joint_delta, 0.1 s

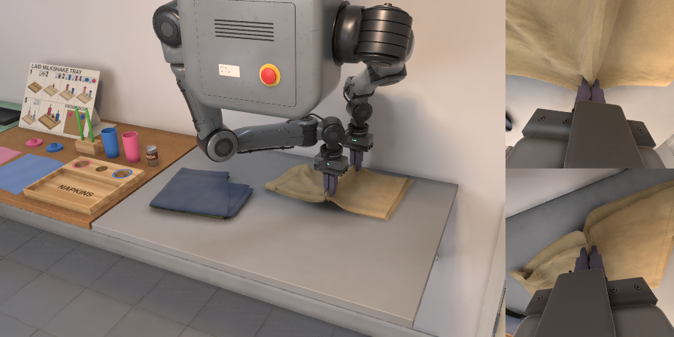R joints 65 -5 -110 30 -60 2 137, 554 -60 52, 0 0 -100, -12 -99 0, 8. L joints 5 -4 -37 83 -26 -89 56, 357 -37 53, 0 -1 -100, -12 -99 1, 8. Torso joints 667. Base. Camera -996 -504 887, 78 43 -46, 46 -89 -4

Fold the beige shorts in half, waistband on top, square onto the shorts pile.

R523539527583477467527498 L490491513532494466494498 B500500500
